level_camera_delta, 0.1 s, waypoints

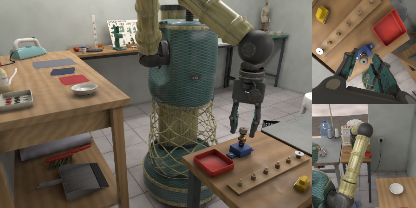R 258 327 618, 0 100 1, -88 0 47, 40. Base. Camera 420, 0 38 93, 100 1 0

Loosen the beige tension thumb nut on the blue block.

R500500501499585501500 B501500500
